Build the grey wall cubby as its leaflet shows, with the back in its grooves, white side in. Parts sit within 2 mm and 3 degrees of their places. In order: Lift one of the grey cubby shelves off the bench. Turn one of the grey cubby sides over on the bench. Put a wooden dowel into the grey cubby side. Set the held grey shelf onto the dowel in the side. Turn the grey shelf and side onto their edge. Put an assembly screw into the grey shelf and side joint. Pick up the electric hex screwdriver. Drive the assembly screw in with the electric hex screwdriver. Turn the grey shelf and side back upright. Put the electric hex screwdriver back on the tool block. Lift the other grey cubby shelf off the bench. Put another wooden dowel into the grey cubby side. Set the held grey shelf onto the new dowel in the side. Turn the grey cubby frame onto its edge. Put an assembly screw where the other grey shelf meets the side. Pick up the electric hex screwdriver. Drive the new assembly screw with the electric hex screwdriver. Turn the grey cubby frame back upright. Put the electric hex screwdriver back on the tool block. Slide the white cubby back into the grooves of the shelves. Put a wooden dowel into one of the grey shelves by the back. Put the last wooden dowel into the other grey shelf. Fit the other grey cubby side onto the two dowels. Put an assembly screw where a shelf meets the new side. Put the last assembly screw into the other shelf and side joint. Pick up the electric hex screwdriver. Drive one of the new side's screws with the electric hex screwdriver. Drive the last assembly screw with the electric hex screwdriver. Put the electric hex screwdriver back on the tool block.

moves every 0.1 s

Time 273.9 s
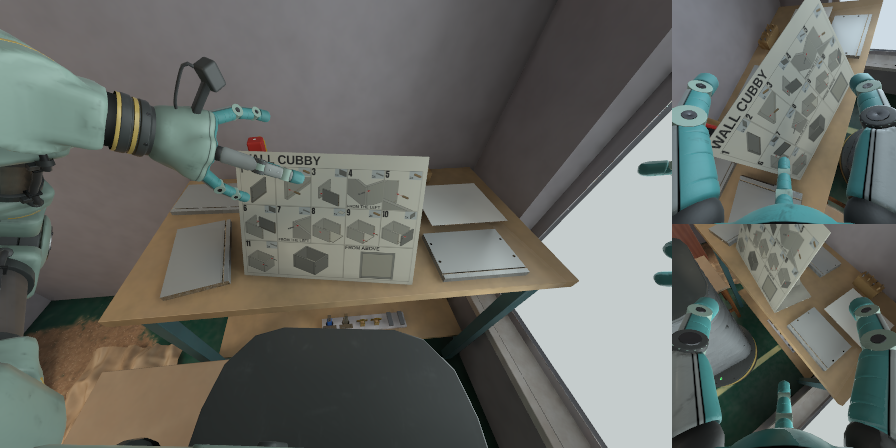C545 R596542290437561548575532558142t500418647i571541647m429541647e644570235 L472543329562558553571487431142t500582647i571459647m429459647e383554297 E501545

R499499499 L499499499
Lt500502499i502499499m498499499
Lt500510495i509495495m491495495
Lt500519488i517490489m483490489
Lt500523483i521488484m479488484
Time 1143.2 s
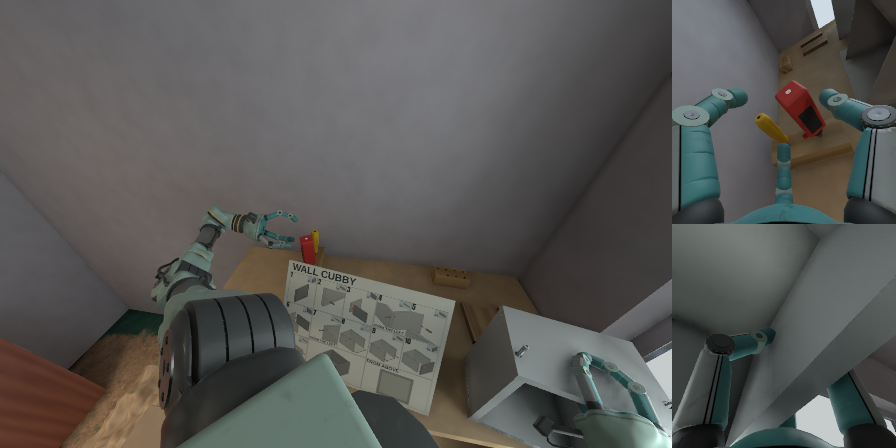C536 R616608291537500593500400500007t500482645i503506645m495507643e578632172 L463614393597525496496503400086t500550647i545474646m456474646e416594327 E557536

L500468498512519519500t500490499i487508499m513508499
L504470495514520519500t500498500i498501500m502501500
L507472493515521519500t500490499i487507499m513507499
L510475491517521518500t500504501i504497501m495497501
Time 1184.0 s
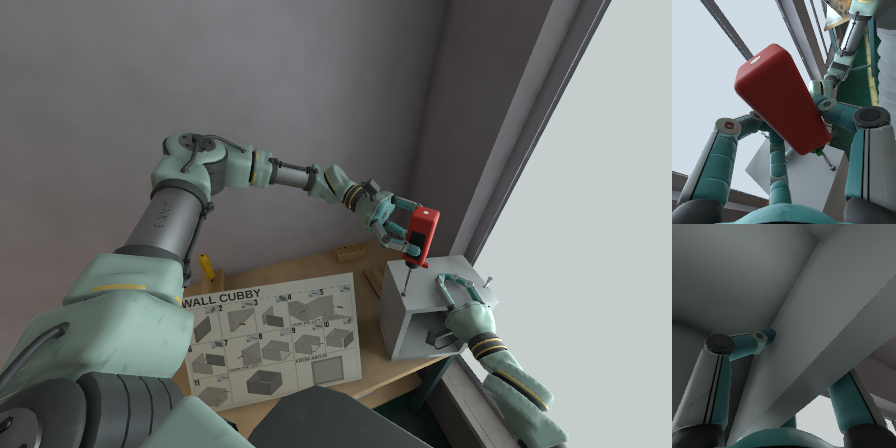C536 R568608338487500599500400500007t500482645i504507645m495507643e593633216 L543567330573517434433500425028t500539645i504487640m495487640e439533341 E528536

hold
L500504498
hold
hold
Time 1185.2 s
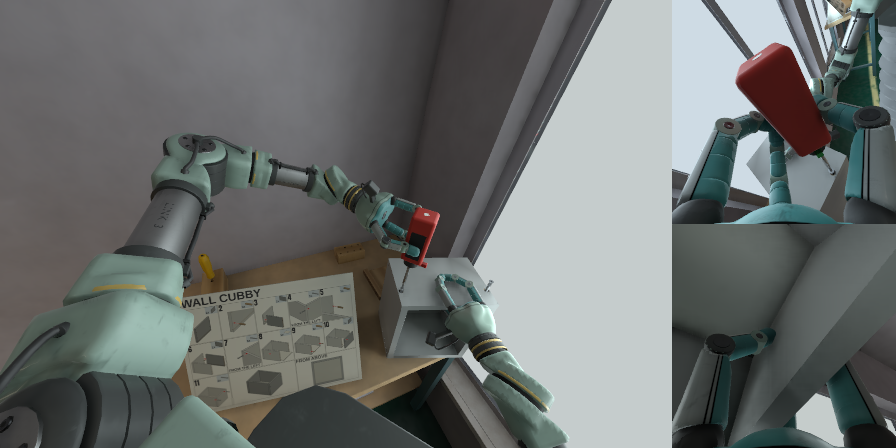C536 R568608338488500599500400500007t500482645i504507645m495507643e593633215 L543567330574517435434501425029t500539646i504487640m495487639e439534341 E528536

hold
hold
hold
hold
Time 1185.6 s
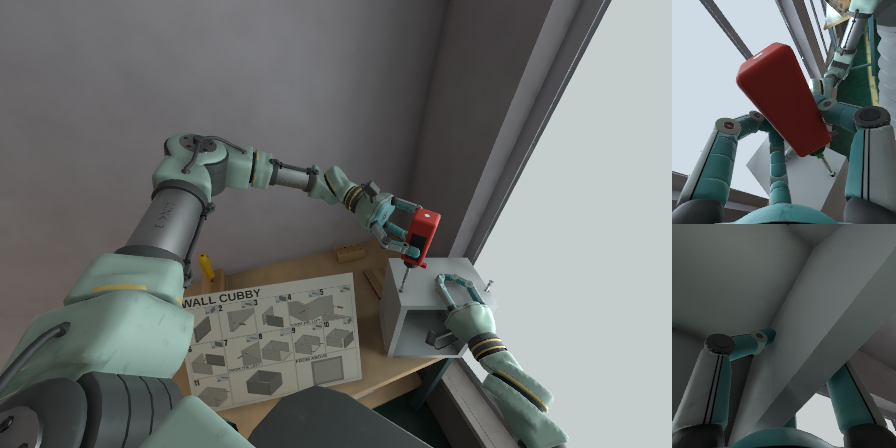C536 R568608338488500599500400500007t500482645i504507645m495507643e592633216 L543568330573517434433501426029t500539646i504487640m495487639e439534341 E528536

hold
hold
hold
hold
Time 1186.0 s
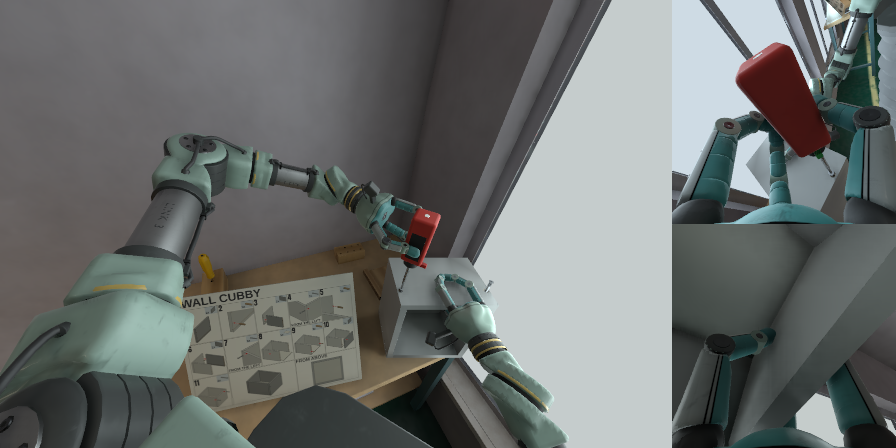C536 R568608338488500599500400500007t500482645i504507645m495507643e592633216 L543568329573517434433501426029t500539646i504487640m495487639e439534341 E528536

R500499500 L499501498
R500500500 L499502499499503500500
R500501500 L499502501498503500500
L499503502497503500500
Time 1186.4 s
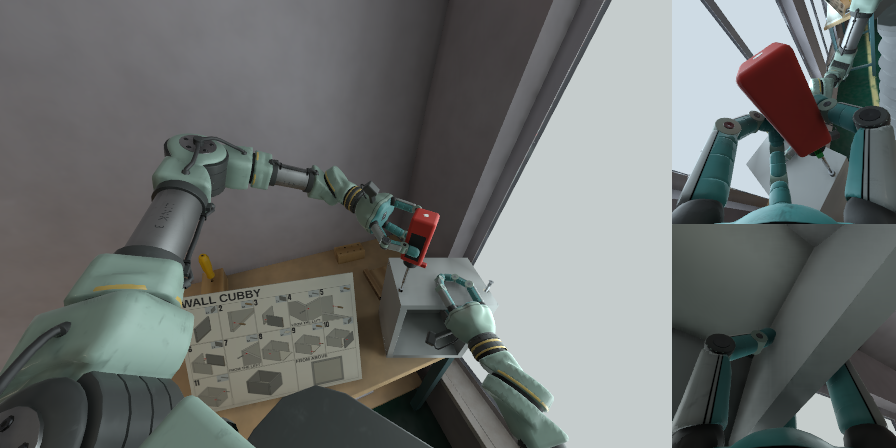C536 R568608338488500599500400500007t500482645i504507645m495507643e592633216 L543568330574517435433501425029t500539646i504487640m495487639e439534341 E528536

R500502500 L499504502496503500500
R500503500 L499504502496503500500
R500504500 L499504502
L499504501497503500500
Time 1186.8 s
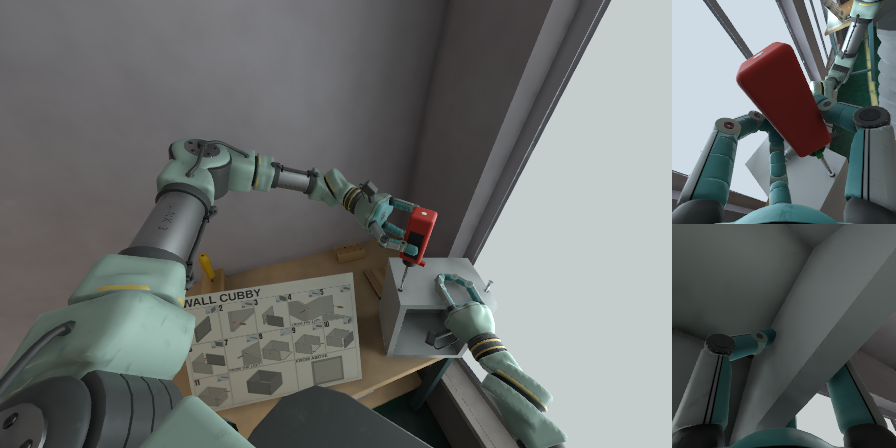C536 R568608338488499599500400499007t500482644i504507645m495508643e592633216 L543568331574514434433499426029t500539646i504487640m495487639e440536342 E528536

L499504500
hold
L500505499
hold
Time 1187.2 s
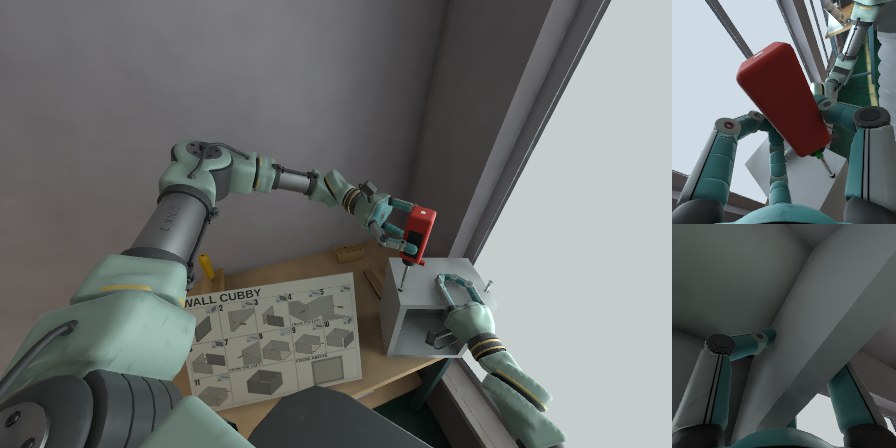C536 R569608338488499599500400499007t500483644i504508645m495508643e592633216 L543568332574512433433498426029t500539646i504487640m495487639e440537342 E528536

hold
hold
L500506498
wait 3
L499506498
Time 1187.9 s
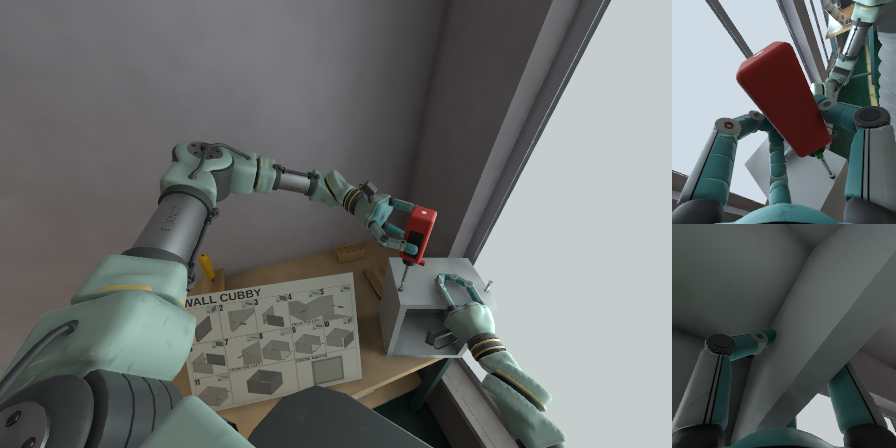C536 R569608338488499599500400499007t500483644i504508645m495508643e592633216 L543568332574512433433498426029t500539646i504487640m495486639e441537342 E528536

L499507498
hold
hold
hold
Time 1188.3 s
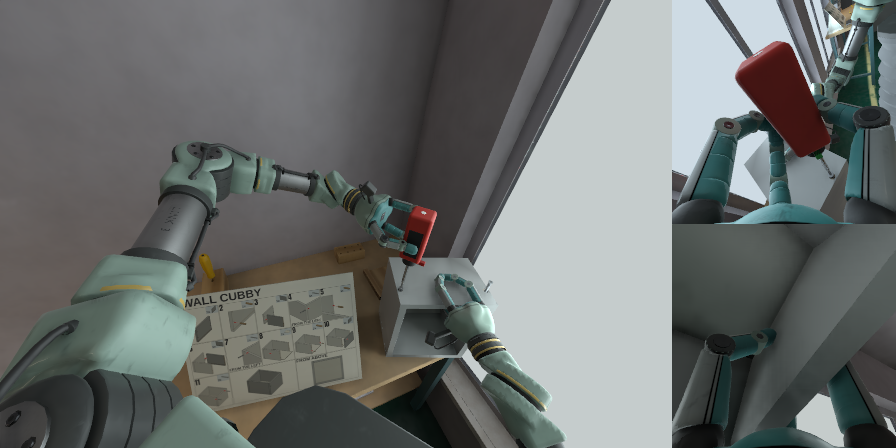C536 R569608338488499599500400499007t500483644i504508645m495508643e592633216 L543568332573512433433497426029t500539645i504487641m495487639e441537342 E528536

L500507499
hold
L499508499
hold
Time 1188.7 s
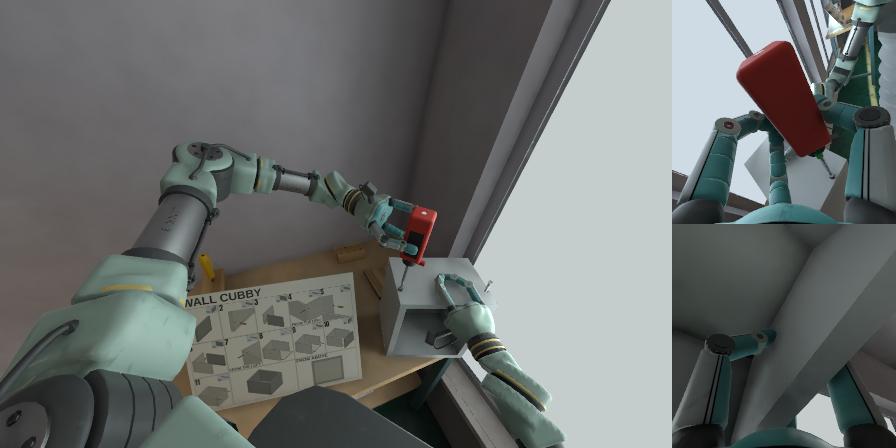C536 R569608338488499599500400499007t500483644i504508645m495508643e592633216 L543569332574512433433497426029t500539646i504487640m495487639e441537342 E528536

L499508498501503501500
hold
hold
L499508499
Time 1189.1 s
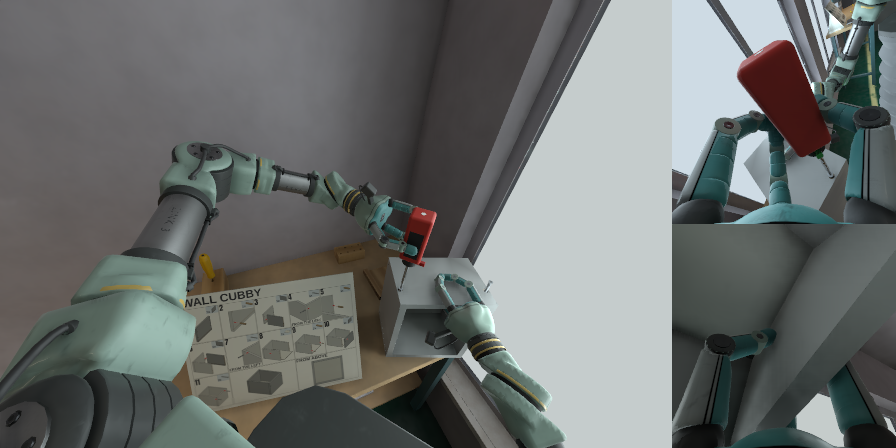C536 R569608338488499599500400499007t500483644i504508645m495508643e592633216 L543569332574512434434497425029t500540646i504487640m495487639e440537342 E528536

hold
hold
L500507498
L500507498
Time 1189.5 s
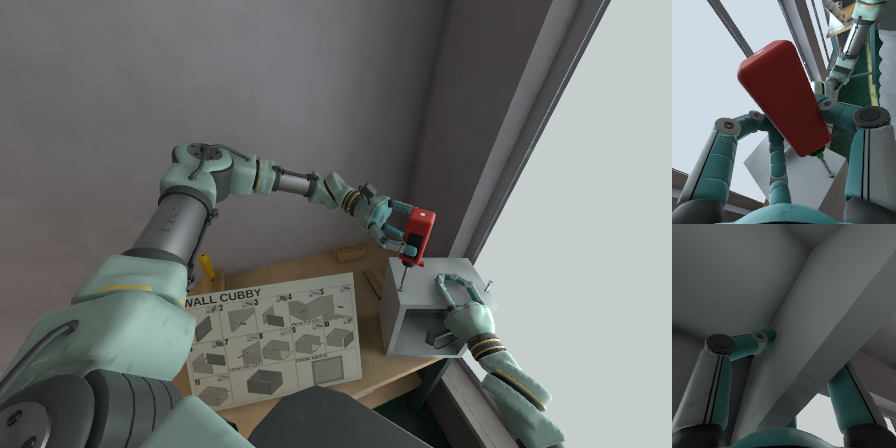C536 R569608338488499599500400499007t500483644i504508645m495508643e592633216 L543569332574512434434497425029t500540646i504487640m495487639e440538342 E528536

hold
hold
L500506498
L499506498
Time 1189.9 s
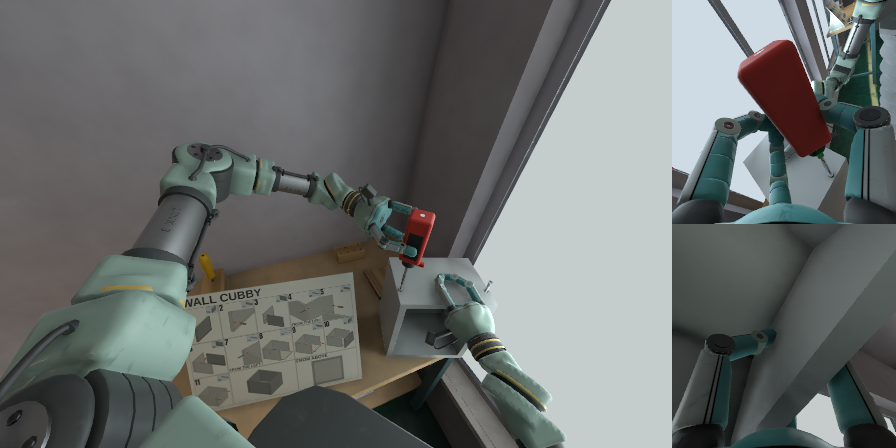C536 R569608338488499599500400499007t500483644i504508645m495508643e592633216 L543570332574513434434497425029t500540646i504486640m495486639e440538342 E528536

L500506498
hold
L500506498
hold
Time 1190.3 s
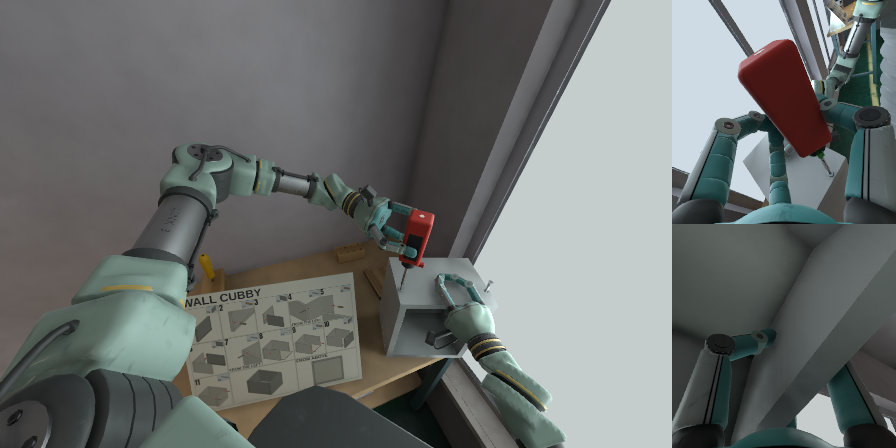C536 R569608338488499599500400499007t500483644i504508645m495508643e592633216 L543570332574513434434497425030t500539646i504487641m495485639e440538342 E528536

hold
L499505498
L499505498
L499506498
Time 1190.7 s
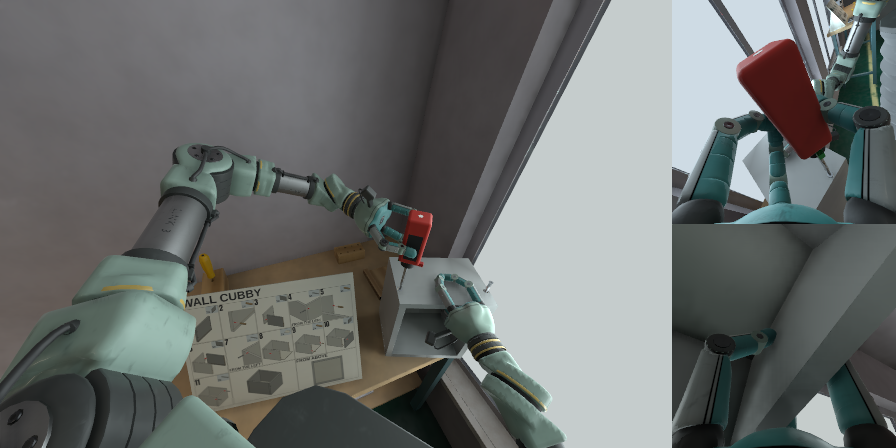C536 R569608338488499599500400499007t500483644i504508645m495508643e592633216 L543571332575512434434497425029t500539646i504487640m495485639e440538342 E528536

hold
L500506497
hold
L500507497
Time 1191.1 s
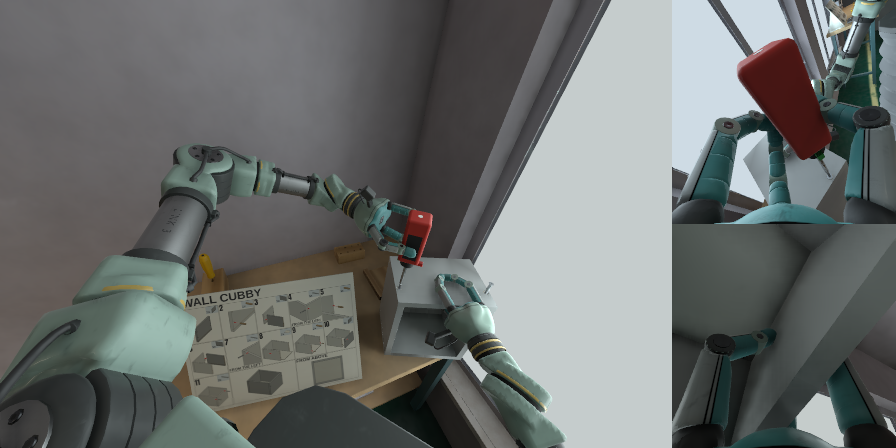C536 R569608338488499599500400499007t500483644i504508645m495508643e592633216 L543571332574512434434497425029t500539645i504486640m496485639e440539342 E528536

hold
L500508497
hold
L500509498
hold
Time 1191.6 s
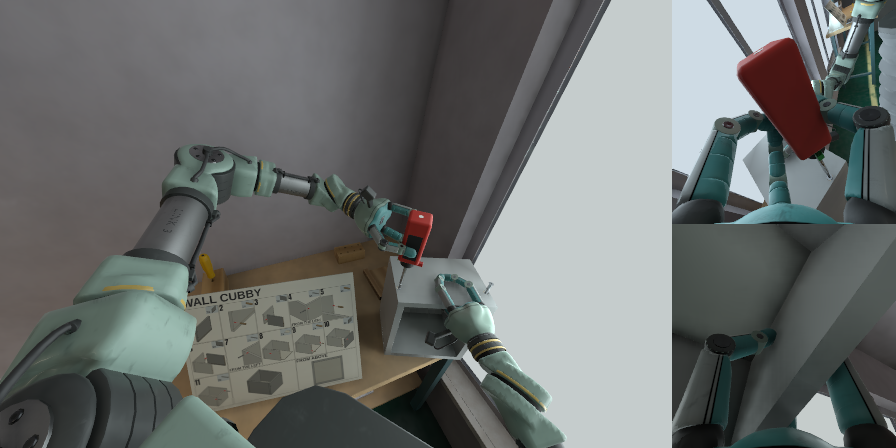C536 R569608338488499599500400499007t500483644i504508645m495508643e592633216 L543571332574512434434497425029t500538645i505486640m496485639e441539343 E528536

hold
L500510498
hold
hold
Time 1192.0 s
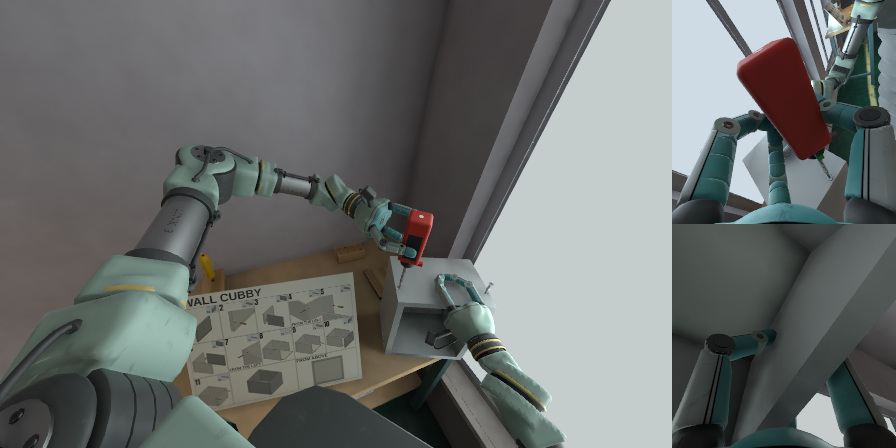C536 R569608338488499599500400499007t500483644i504508645m495508643e592633216 L543571332574512433433497426029t500538645i505486640m496485639e441539343 E528536

hold
hold
hold
hold
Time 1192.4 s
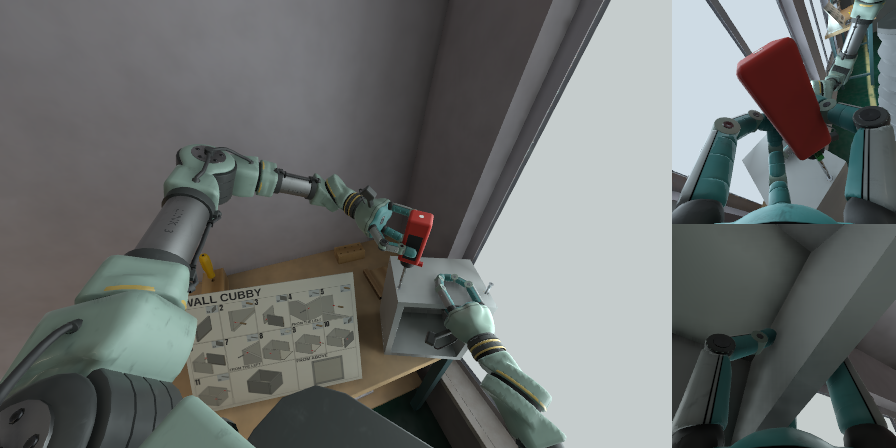C536 R569608338488499599500400499007t500483644i504508645m495508643e592633216 L543571332573512433433497426029t500538645i505486640m496485639e441539343 E528536

hold
hold
hold
hold
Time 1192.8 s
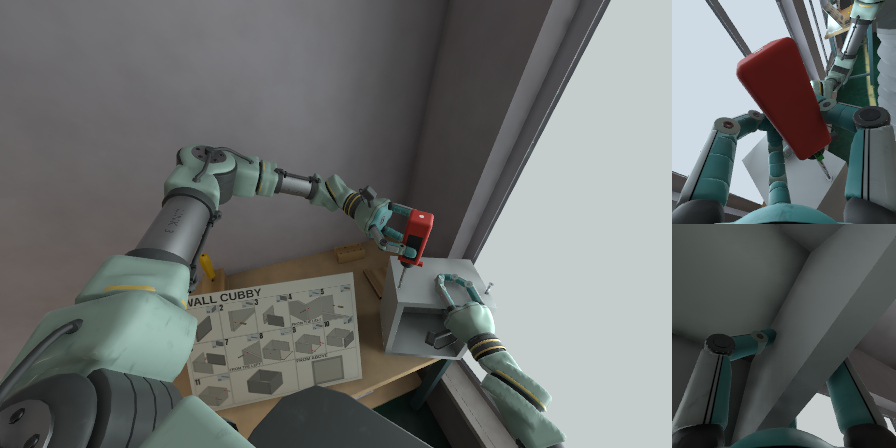C536 R569608338488499599500400499007t500483644i504508645m495508643e592633216 L543571332573512433433497426029t500538645i505486640m496485639e441539343 E528536

L499510498
L499511498
hold
hold
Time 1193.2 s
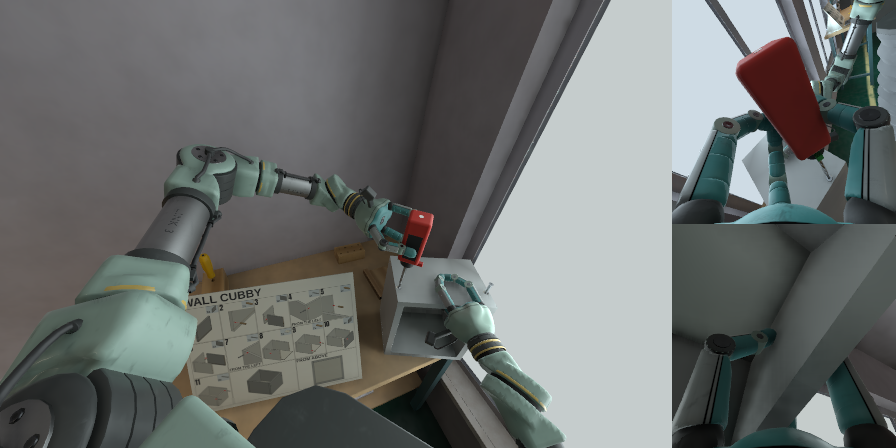C536 R569608338488499599500400499007t500483644i504508645m495508643e592633216 L543571332573512433433497426029t500538645i505486640m496485639e441539343 E528536

hold
hold
hold
hold
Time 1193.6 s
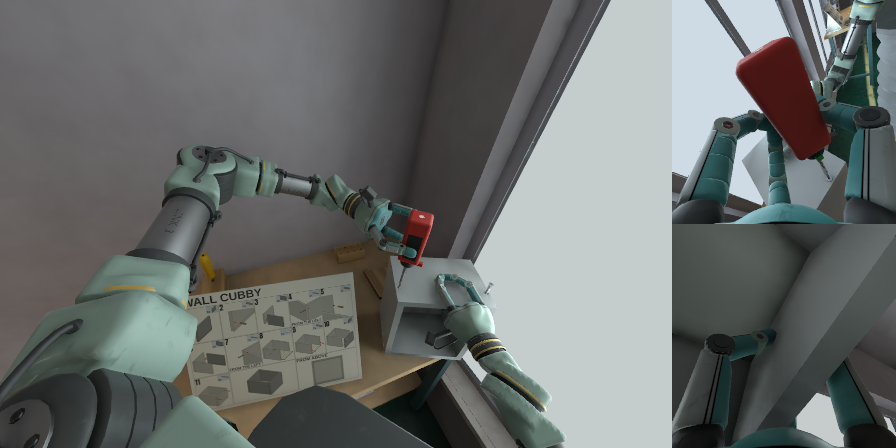C536 R569608338488499599500400499007t500483644i504508645m495508643e592633216 L543571332573512433433497426029t500538645i505486640m496485639e441539343 E528536

hold
hold
hold
hold
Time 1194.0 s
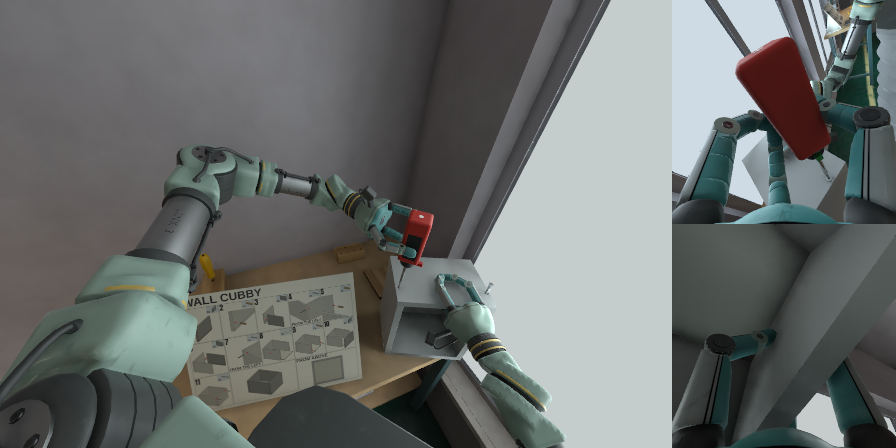C536 R569608338488499599500400499007t500483644i504508645m495508643e592633216 L543571332573512433433497426029t500538645i505486640m496485639e441539343 E528536

hold
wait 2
L499510498
L499508499
L500504499
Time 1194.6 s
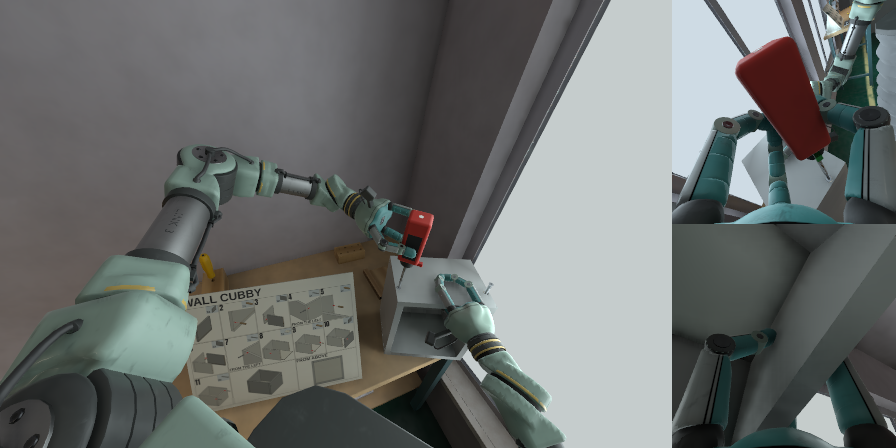C536 R569608338488499599500400499007t500483644i504508645m495508643e592633216 L543571332573512433432497426029t500538645i505486641m496485639e442539343 E528536

L500499499e504495500
L500492499e503491499
L500484499
L503473498500501500500
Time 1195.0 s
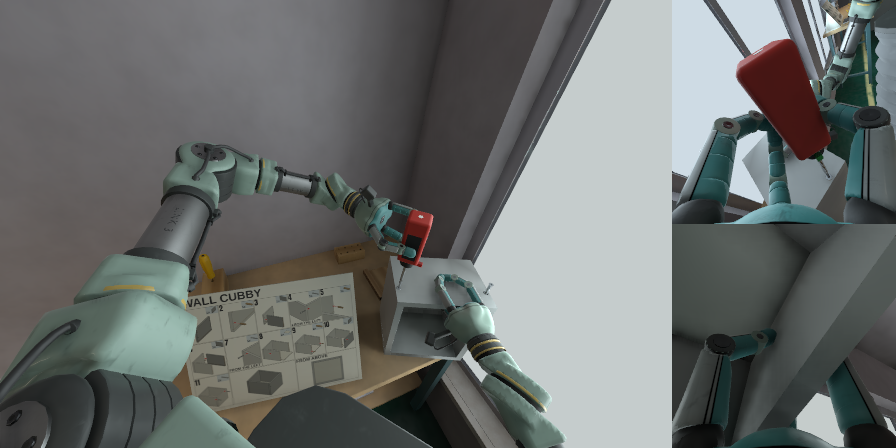C536 R568608338488499599500400499007t500483644i504508645m495508643e592633216 L543571332573513433432497426029t500538645i505486640m496485640e441537342 E528536

L508461498499501499500
L518455499497499499500m529529464
L530454500496496499500
L542457501495494499500
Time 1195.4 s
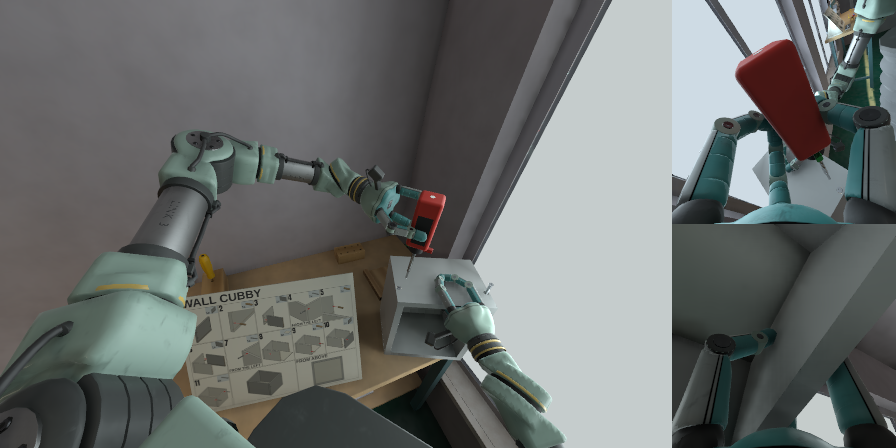C536 R569608338488499599500400499007t500483644i504508645m495508643e592633215 L547559332573511433433496426029t500538645i505486641m496485640e444532341 E528536

L550463500495493499500
L557472498496492499500
L562480496497492500500
L563489495499492500500
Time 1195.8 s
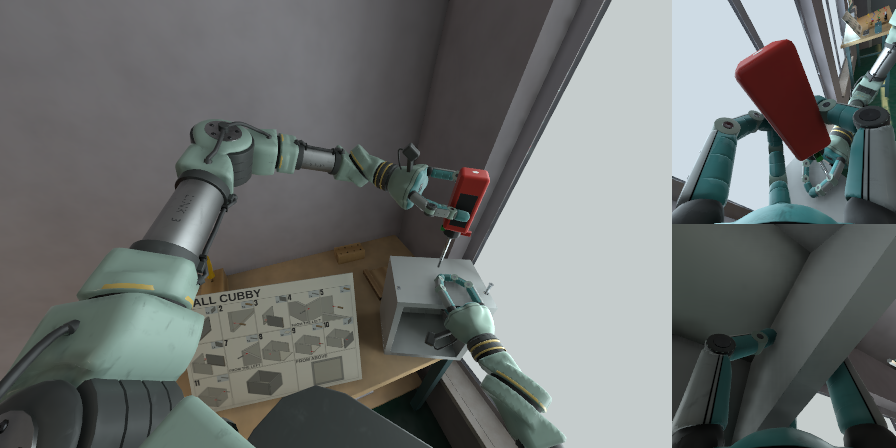C536 R568608338488499599500400499007t500483644i504508645m495508643e592633215 L563550332578508438438493422029t500538645i505486641m496485640e454528341 E528536

L561496495499492500500
L556505495500492500500
L550511496500493500500
L544516496500494500500
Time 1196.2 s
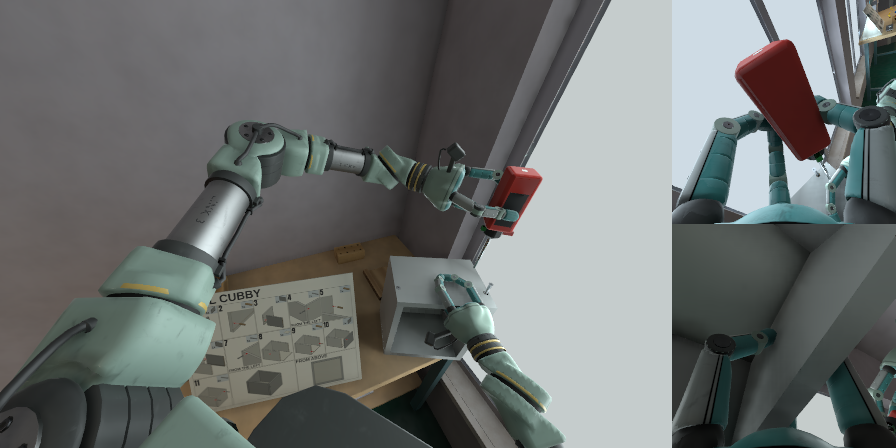C536 R568608338488499599500400499007t500483644i504508645m495508643e592633215 L581550331582508444444493417029t500538645i505486641m496485640e467529340 E528536

L539518497500495500500
L531516497500496500500
L522512497500496500500
L513507498
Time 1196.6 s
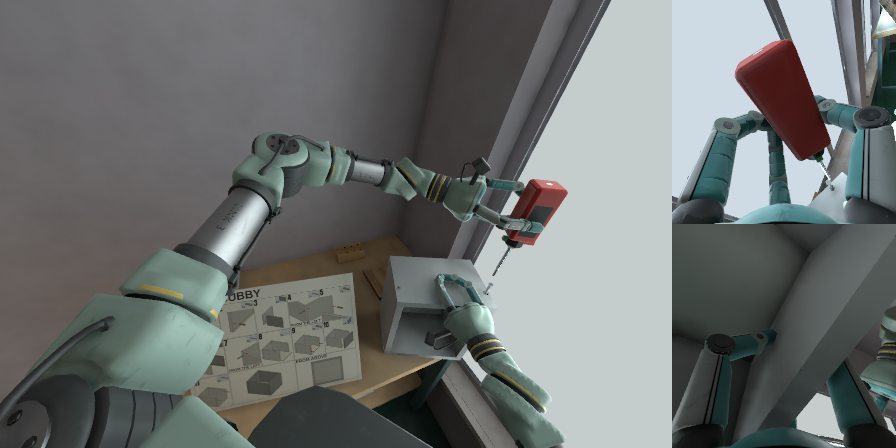C536 R568608338488499599500400499007t500483644i504508645m495508643e591633215 L591555330584508447447493415029t500538645i505486641m496485640e476534340 E528536

hold
hold
hold
hold
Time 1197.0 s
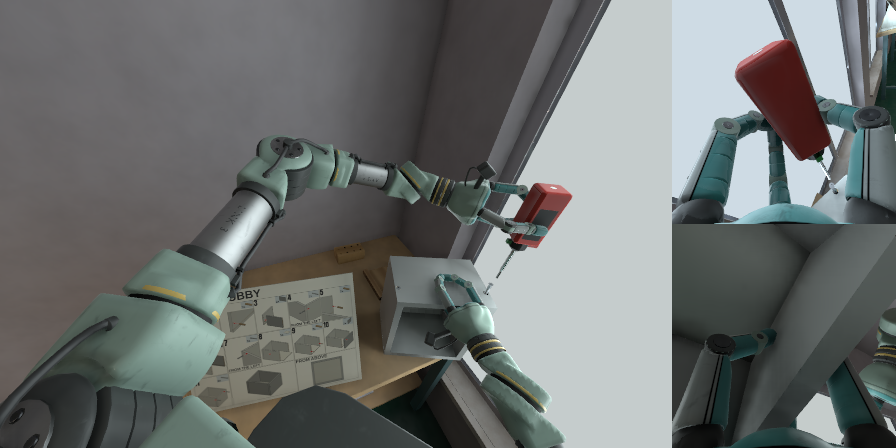C536 R568608338488499599500400499007t500483644i504508645m495508643e592633215 L593556330586508449449493414029t500538645i505486641m496485640e477534339 E528536

hold
hold
L499499500
L498499500
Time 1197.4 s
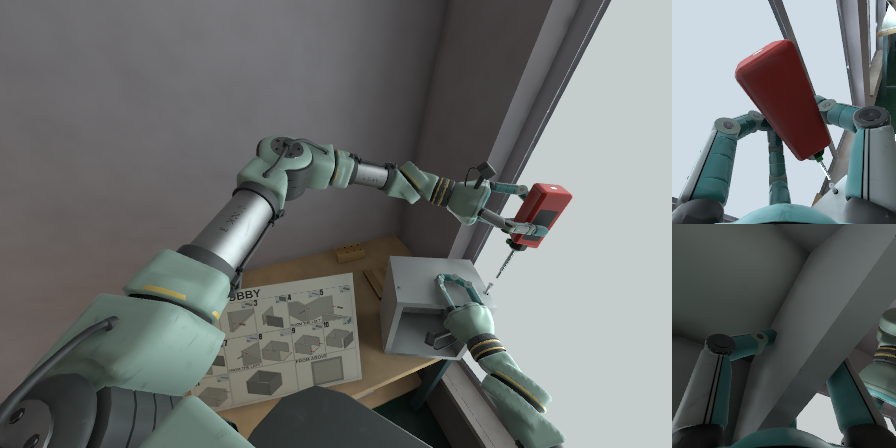C536 R568608338488499599500400499007t500483644i504508645m495508643e592633215 L593556330586508449449493414029t500538645i505486641m496485640e477534339 E528536

hold
hold
hold
hold
L499501500
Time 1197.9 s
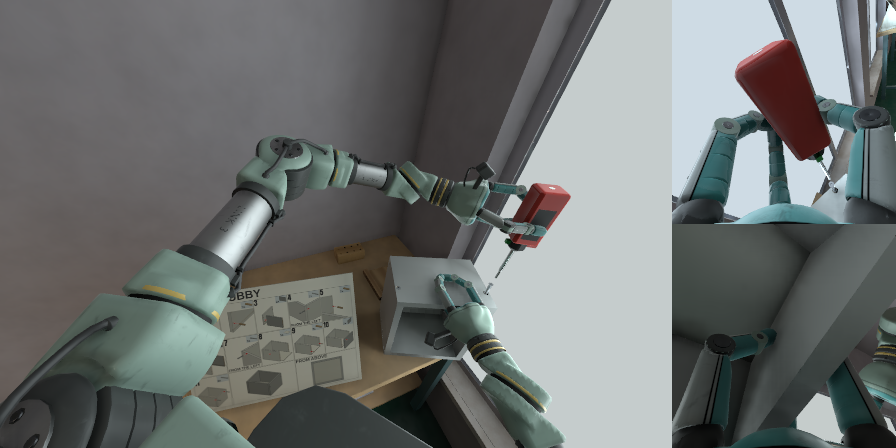C536 R568608338488499599500400499007t500483644i504508645m495508643e592633215 L593556330586508449449493414029t500538645i505486641m496485640e477535340 E528536

L499505500
L499510500
L500512500
L500511500
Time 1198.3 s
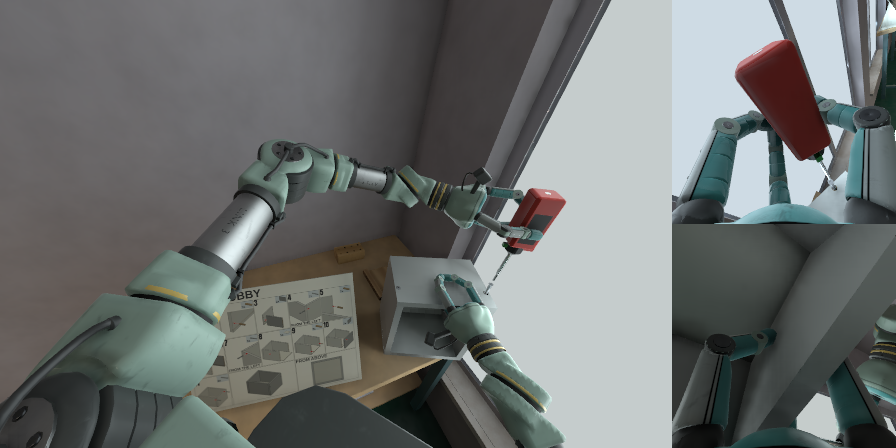C536 R568608338488499599500400499007t500483644i504508645m495508643e592633215 L593560331586508449449493414029t500538645i505486641m496485640e477536340 E528536

L500507500
hold
L499501499
hold
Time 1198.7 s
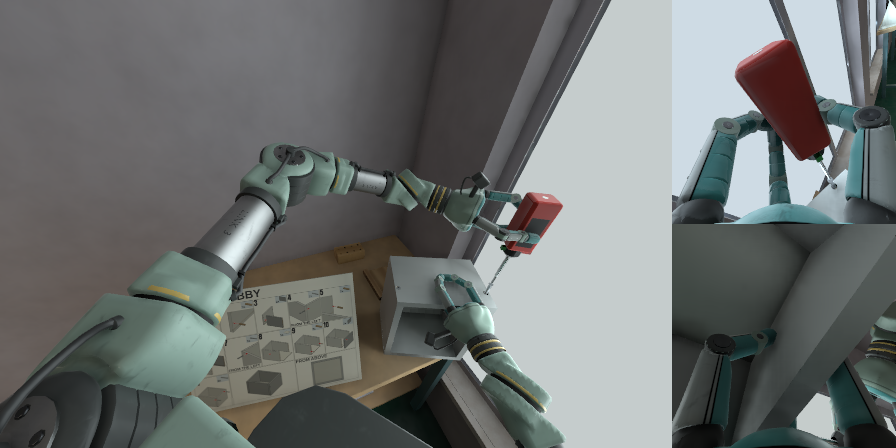C536 R568608338488499599500400499007t500483644i504508645m495508643e592633215 L593561331586508449449493414029t500538645i505486641m496485640e478538340 E528536

hold
hold
hold
L499499499
L499500499
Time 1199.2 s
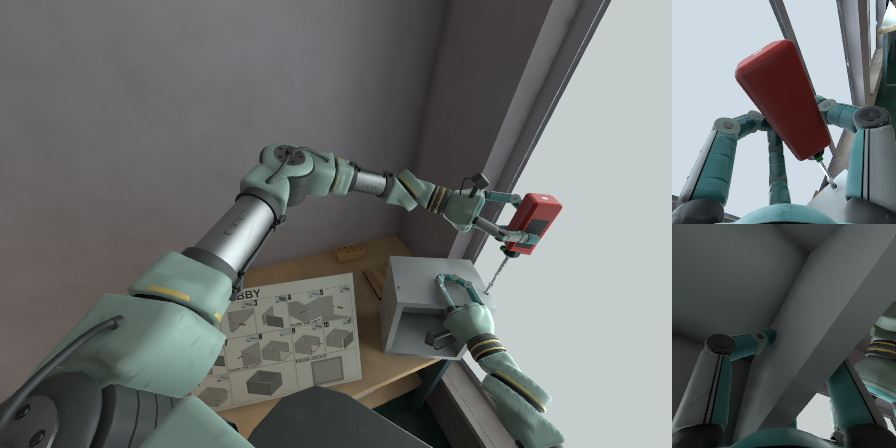C536 R568608338488499599500400499007t500483644i504508645m495508643e592633215 L593561331586508449449493414029t500538645i505486641m496485640e478538340 E528536

L499501499
L500501499
L500501499
hold
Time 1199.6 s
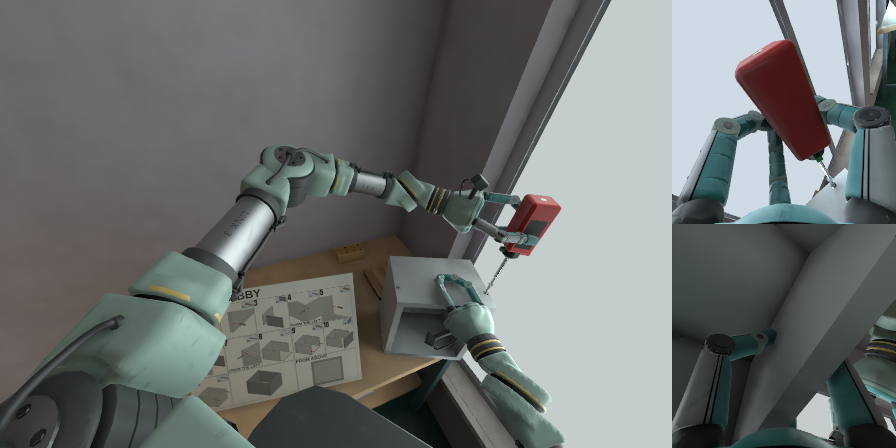C536 R568608338488499599500400499007t500483644i504508645m495508643e592633215 L593562331586508449449493414029t500538645i505486641m496485640e478539340 E528536

hold
hold
L499498499
hold
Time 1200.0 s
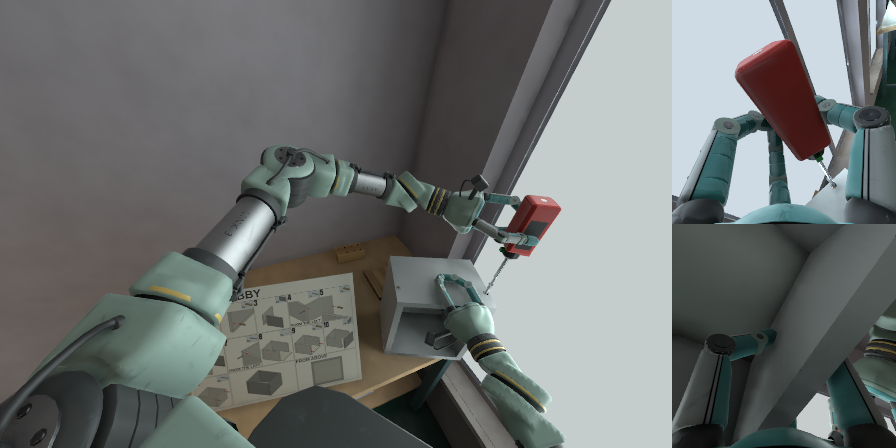C536 R568608338488499599500400499007t500483644i504508645m495508643e592633215 L593562331586508449449493414029t500538645i505486641m496485640e478539340 E528536

hold
hold
L499500499
L499501499
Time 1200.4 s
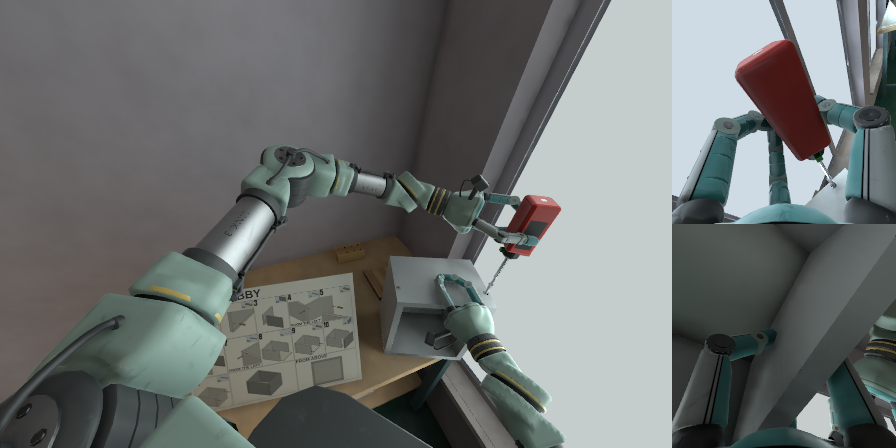C536 R568608338488499599500400499007t500483644i504508645m495508643e592633215 L593562331586508449449493414029t500538645i505486641m496485640e478539340 E528536

L499502499
L499502499
L499503499
hold
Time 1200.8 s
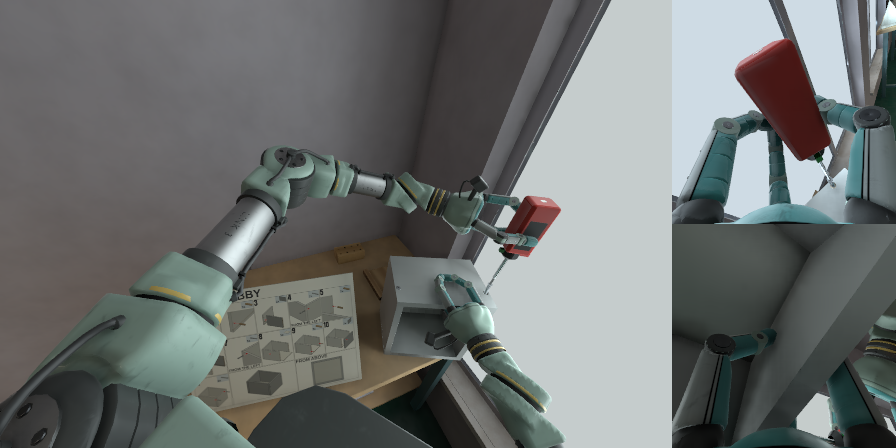C536 R568608338488499599500400499007t500483644i504508645m495508643e592633216 L593563331586507449449493414029t500538645i505486641m496485640e478539340 E528536

hold
Rm538473451 L500502500
hold
hold
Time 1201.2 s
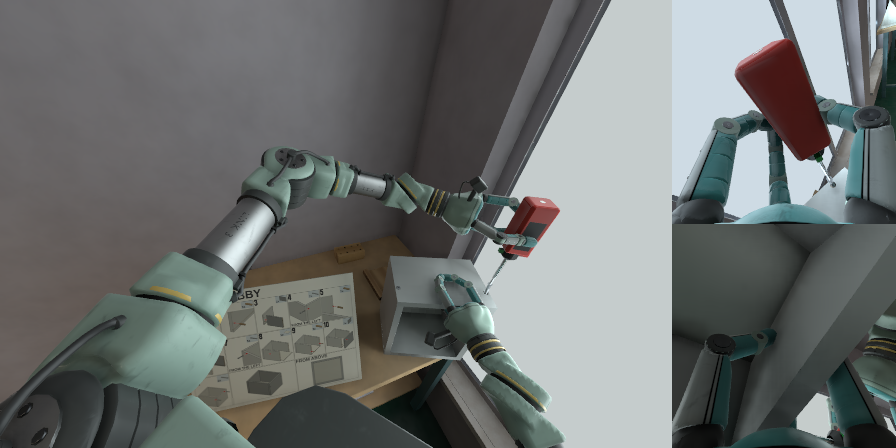C536 R568608338488499599500400499007t500483644i504508645m495508643e592633216 L593563331586508449449493414029t500538645i505486641m496485640e478539340 E528536

hold
hold
L499500499
hold
